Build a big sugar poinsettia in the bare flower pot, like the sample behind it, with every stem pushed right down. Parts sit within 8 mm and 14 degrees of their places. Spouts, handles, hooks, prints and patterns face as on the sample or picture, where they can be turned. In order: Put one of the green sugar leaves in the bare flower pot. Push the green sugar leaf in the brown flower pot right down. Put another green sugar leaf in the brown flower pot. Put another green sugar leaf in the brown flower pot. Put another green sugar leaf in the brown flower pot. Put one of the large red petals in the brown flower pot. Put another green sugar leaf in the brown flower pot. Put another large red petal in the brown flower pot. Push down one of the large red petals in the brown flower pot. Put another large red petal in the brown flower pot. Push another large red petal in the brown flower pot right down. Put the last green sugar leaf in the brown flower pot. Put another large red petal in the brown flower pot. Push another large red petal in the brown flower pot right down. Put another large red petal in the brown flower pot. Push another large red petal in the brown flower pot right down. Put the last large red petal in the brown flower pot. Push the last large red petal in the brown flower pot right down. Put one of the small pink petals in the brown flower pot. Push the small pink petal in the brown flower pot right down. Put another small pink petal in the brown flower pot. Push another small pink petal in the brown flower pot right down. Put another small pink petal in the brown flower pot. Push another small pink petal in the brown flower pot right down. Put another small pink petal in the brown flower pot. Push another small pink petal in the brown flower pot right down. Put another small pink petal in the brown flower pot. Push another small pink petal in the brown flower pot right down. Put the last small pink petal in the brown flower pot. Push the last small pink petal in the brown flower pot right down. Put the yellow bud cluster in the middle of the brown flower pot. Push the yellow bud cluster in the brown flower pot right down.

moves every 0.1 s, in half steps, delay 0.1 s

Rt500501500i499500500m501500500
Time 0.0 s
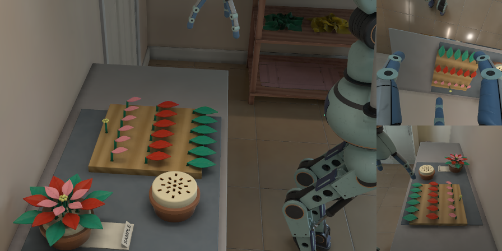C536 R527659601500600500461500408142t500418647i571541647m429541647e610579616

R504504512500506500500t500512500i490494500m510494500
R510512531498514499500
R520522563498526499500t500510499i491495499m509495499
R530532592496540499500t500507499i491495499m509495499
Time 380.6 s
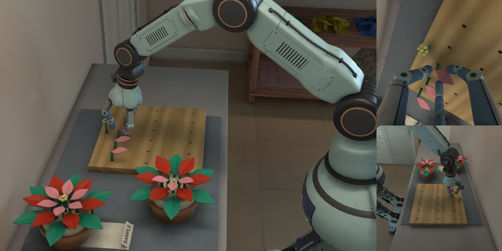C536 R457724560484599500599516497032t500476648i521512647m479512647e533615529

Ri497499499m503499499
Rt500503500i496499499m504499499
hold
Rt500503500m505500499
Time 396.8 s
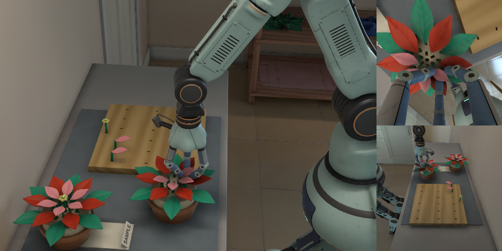C536 R505712497499600500588501548024t500481646i518510647m482510647e561583500

R504514501i497499499
Rm503500499
hold
R502512501t500489502i502503499m497503499
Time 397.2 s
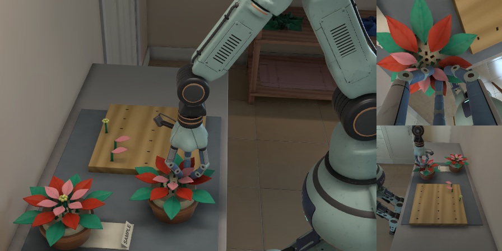C536 R506712497498600499588502547024t500480647i517509647m483509647e562583501

R502508501t500487502i504504499m495504499
R502502501t500487501i505504499m494505499
R502498501501500498500i504502500m494504500
R502492501t500503498i503501501m495504501
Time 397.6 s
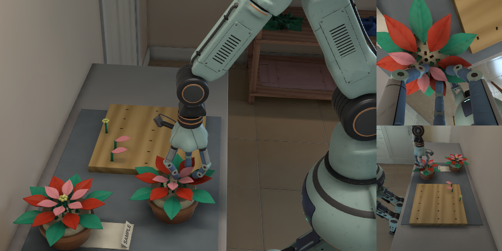C536 R506712497499600500588501548039t500467649i521513646m479512645e562583501

R502486501t500507498m498501501
R502482501m500499502
R502488501m501498501
R500496500
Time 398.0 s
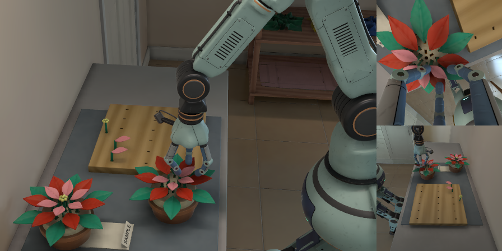C536 R506709497499600500588501548039t500473647i523513646m476514647e564582501

Rt500501500
hold
R500496500
R497478503
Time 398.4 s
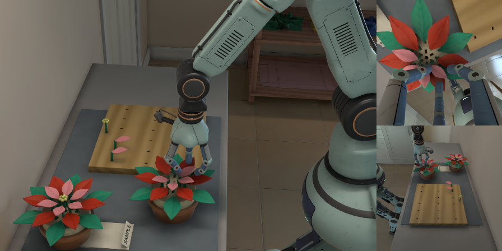C536 R506709497499600500588501547037t500474647i523513647m477513647e564582501

R490464511499504502500
R464476540499514504500
R434498572498522506500
R415514588496528505500
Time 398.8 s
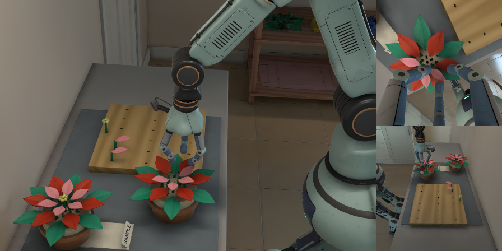C536 R501703503497600499591503541037t500474647i523513647m477513647e566581502

R408518594497530508500
R411520593499530508500
R413524594499530508500
R413530594501530509500
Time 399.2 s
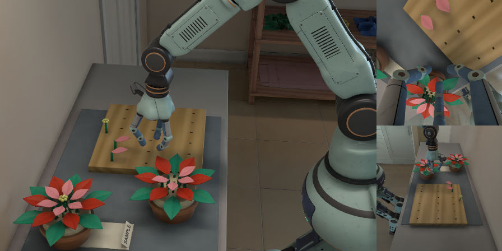C536 R481707523492600498598508520037t500474647i523513647m477513647e553589509

R414534590501528509500
R422532580501526509500
R432528569501522509500
R453524549502516507500
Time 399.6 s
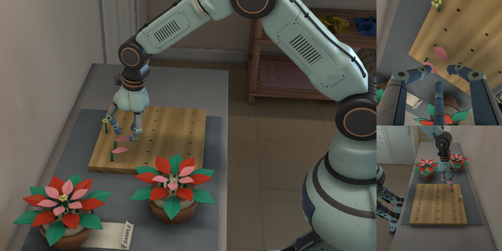C536 R463714541487599499599513500037t500474647i523513647m477513647e540602518

R470522530502510505500
R487512512501506503500
R497504503
hold
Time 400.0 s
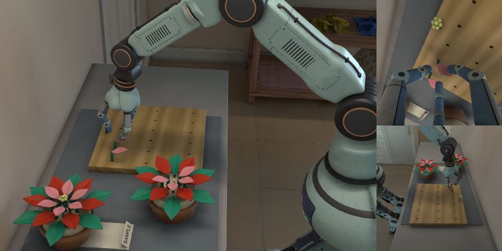C536 R457717546484599501599516493037t500474647i523513647m477513647e535608522

hold
R500510500500496500500
R499520502500494500500
R499526502500496500500
R499526502
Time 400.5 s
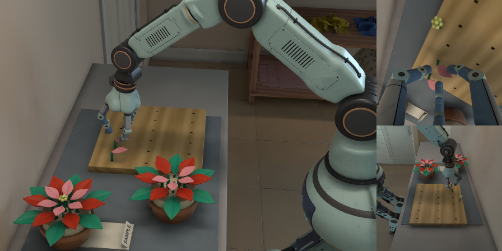C536 R457719547484599501599516495037t500474647i523513647m477513647e534609522

R498520499
R496512499
R496506499
R497502501
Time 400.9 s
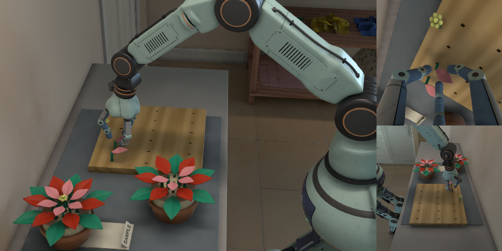C536 R456723547484599500599516496037t500474647i523513647m477513647e533612523

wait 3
Rt500502501i498499501m502499501
hold
Rt500502501m502499500
Rt500503500i497498499m504498499
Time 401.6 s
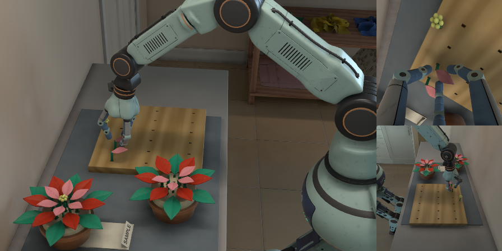C536 R456724547484599500599516496035t500475647i522513647m478512648e533612523

Rt500503500i497498499
hold
Rt500503500i497498499m503499499
Rm504499499
